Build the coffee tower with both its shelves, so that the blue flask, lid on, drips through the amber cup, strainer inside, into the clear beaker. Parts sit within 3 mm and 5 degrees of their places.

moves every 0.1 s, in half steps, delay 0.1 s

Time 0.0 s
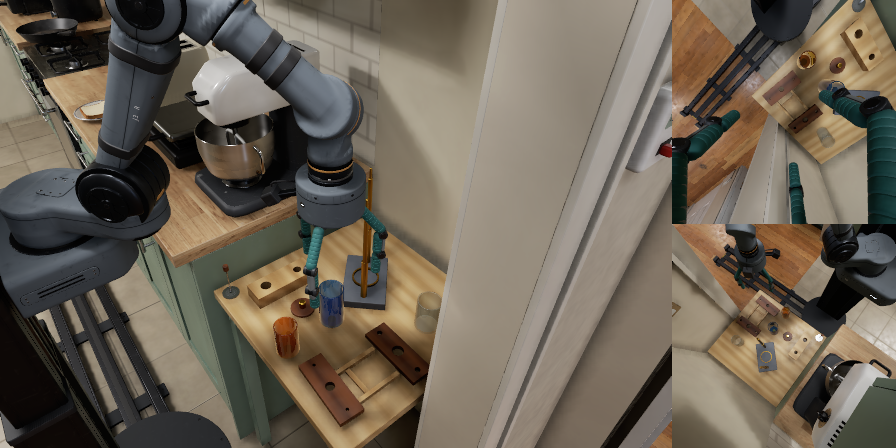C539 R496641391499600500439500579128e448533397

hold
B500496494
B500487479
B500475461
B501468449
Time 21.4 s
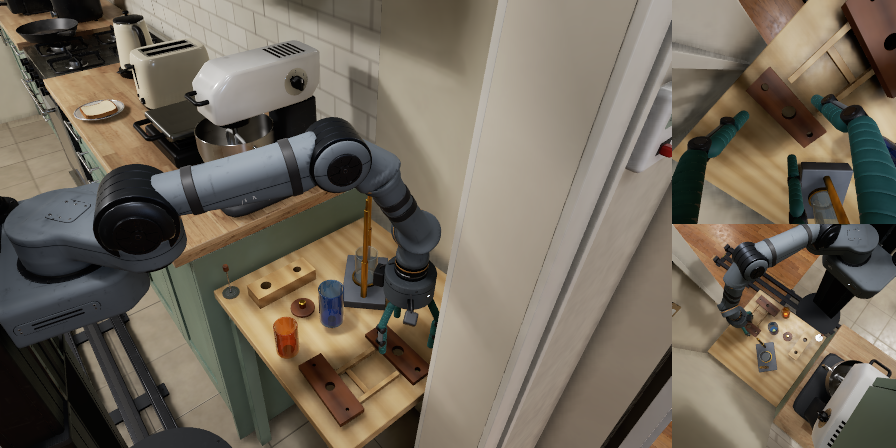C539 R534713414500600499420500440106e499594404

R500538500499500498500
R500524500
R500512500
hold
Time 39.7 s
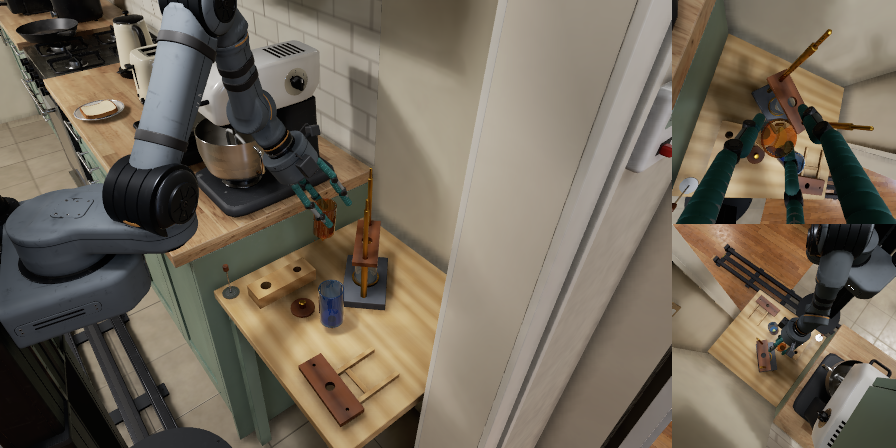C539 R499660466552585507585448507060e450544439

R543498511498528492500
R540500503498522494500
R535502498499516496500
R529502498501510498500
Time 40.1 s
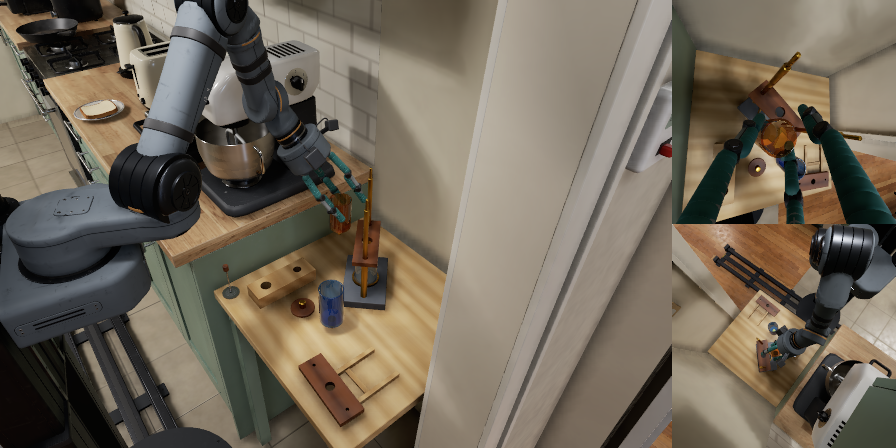C539 R507660467555583495583444491060e454548446

R516502497
hold
R499498498500500500500
hold
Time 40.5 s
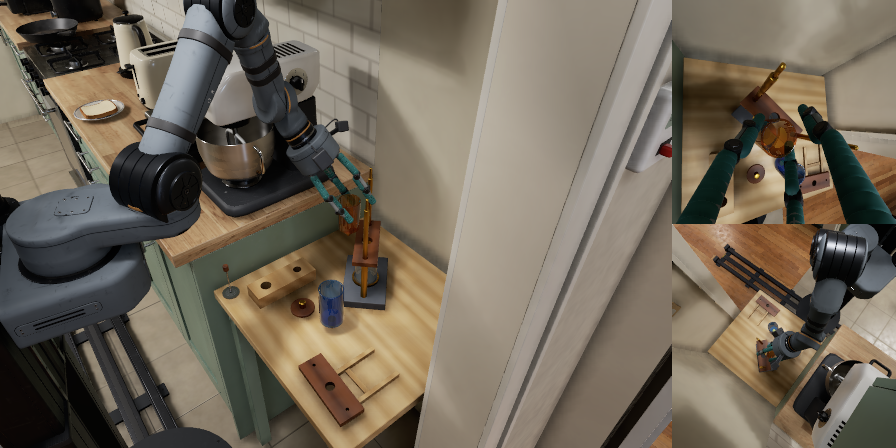C539 R510661467556583494582444488060e455548446

hold
hold
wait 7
R516500497499500498500
R536500496
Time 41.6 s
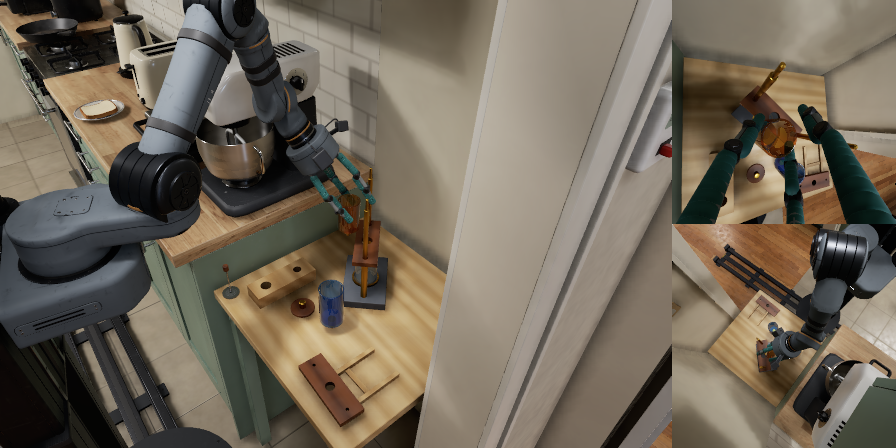C539 R510661467556583494582444488060e456549446

R546502493498500499500
R546506493497500497500
R532512495
R516520497
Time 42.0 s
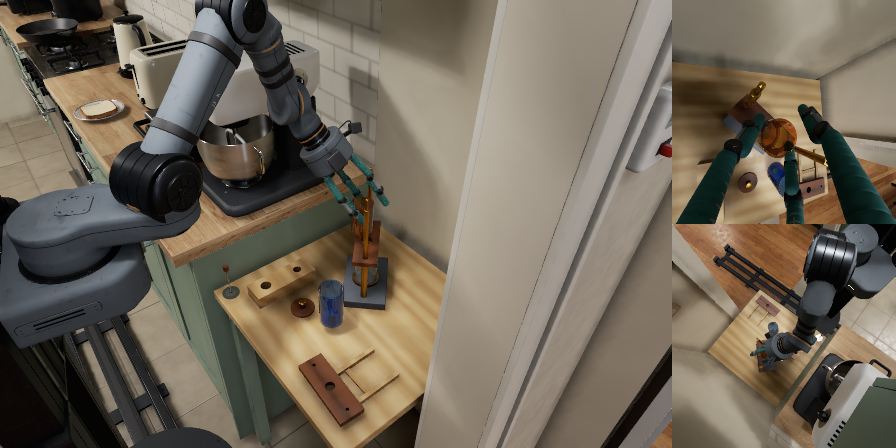C539 R520662465557582492581442489060e461552446

R504520501
R500516500500500500500
R500514500
R500514500
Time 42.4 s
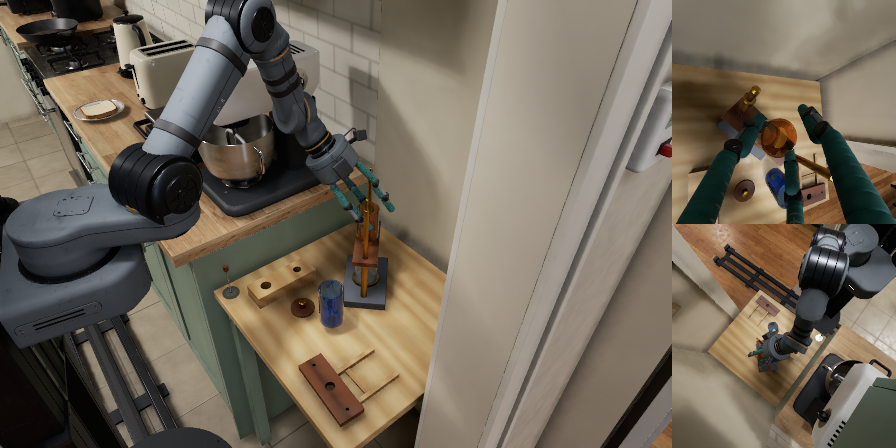C539 R521666465557581492581442489060e462555448

R500516500
R499514498
R498508501
hold
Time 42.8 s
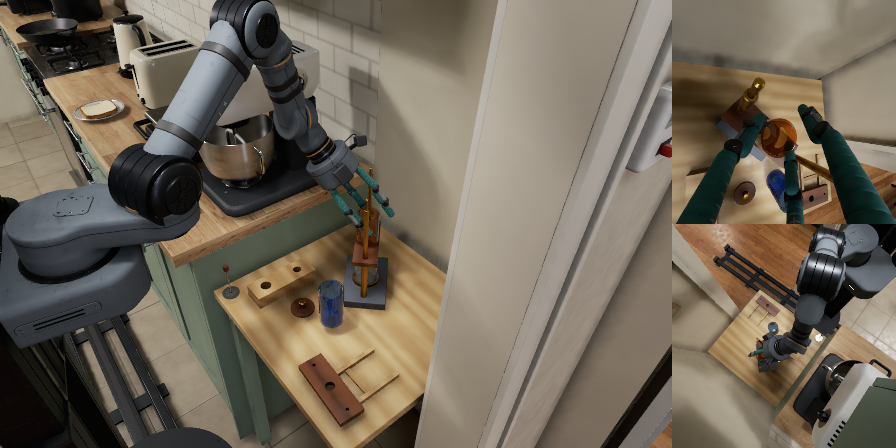C539 R521669465558581492581442489060e463557448

hold
hold
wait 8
R500500500500500500510
R500500500500500500509
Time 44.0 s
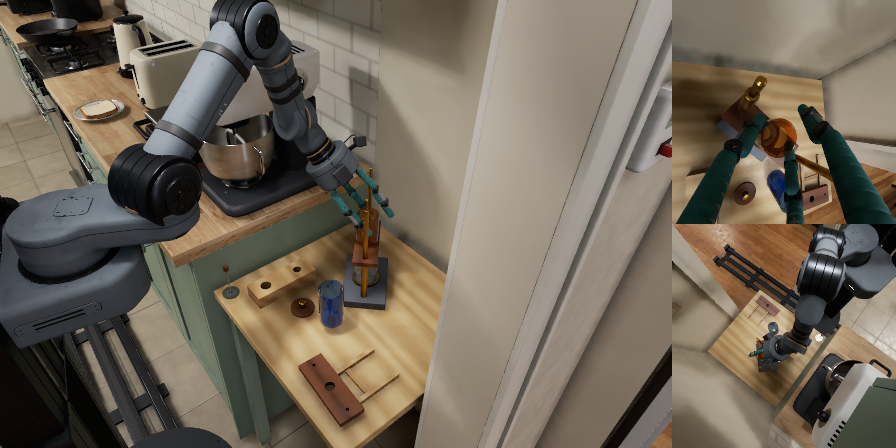C539 R521669465558581492581442489060e463557449

hold
hold
R498494499
R488482501
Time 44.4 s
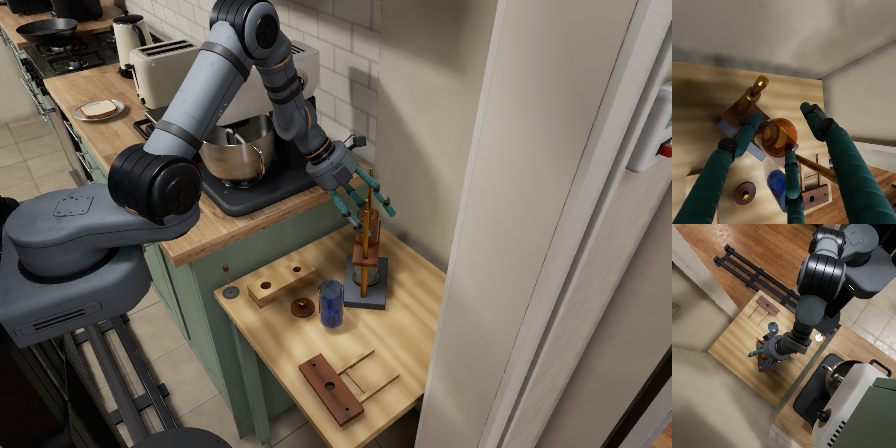C539 R521669465558581492581442489069e463557449

R478470504
R470460504
R468456503
R470454503
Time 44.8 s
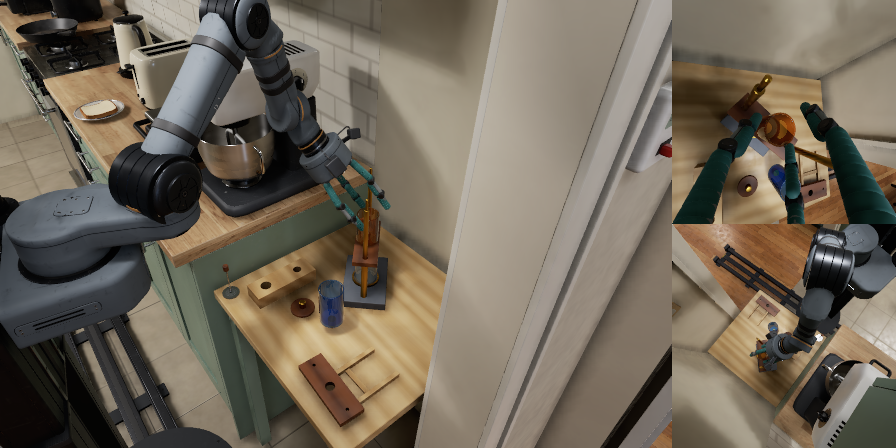C539 R517664466558581492581442489069e459552447

R476464503
R486484502
hold
hold
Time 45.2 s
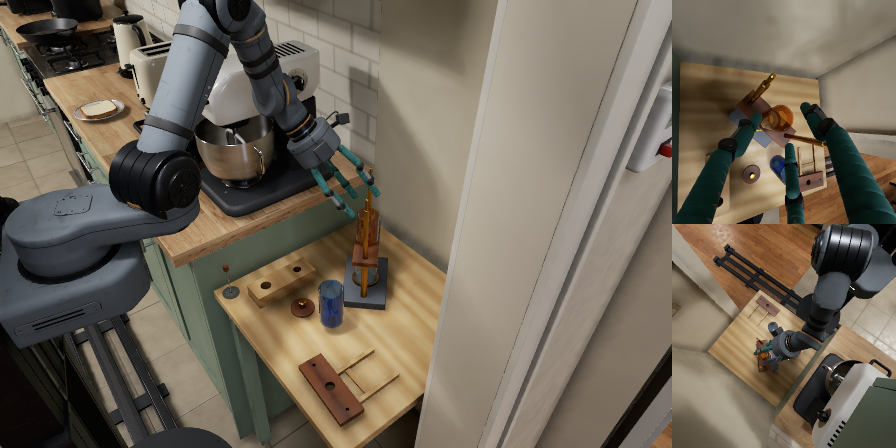C539 R511656467558581492581442489069e454546446

R502500499
hold
hold
R501498502
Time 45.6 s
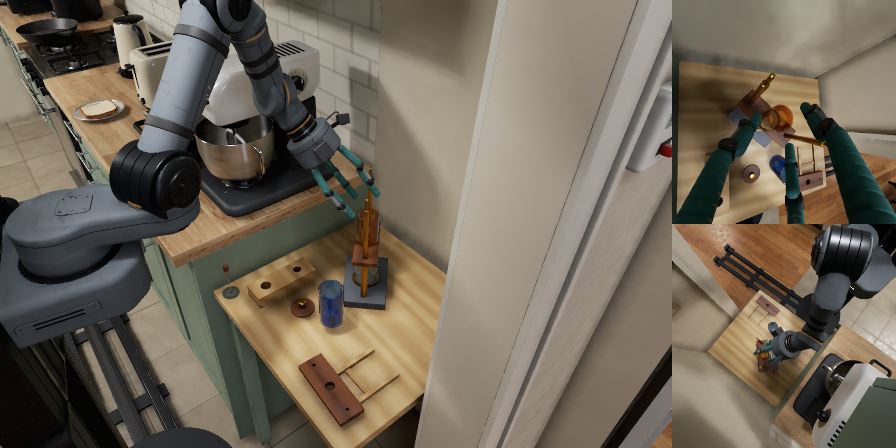C539 R512656466558581492581442489069e454546446

hold
hold
hold
R482482501500490500469
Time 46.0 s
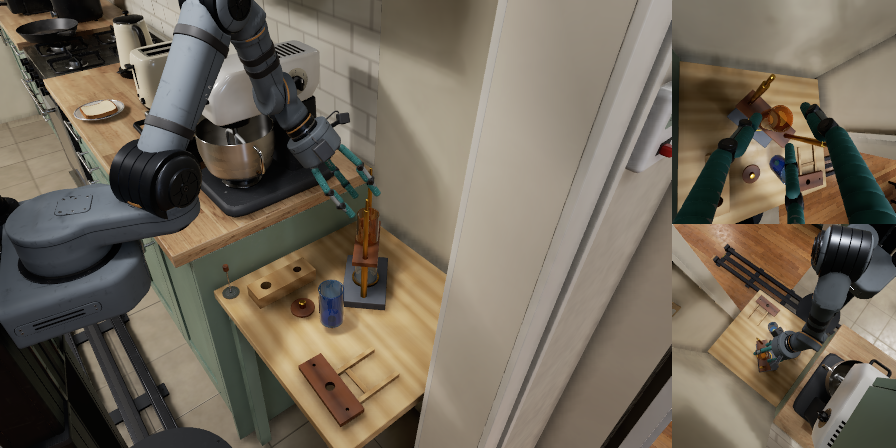C539 R512656467558581492581442489069e454546446

R461466501500480500500
R448466498499474498500
R444480493499470498500
R448496492499466498500
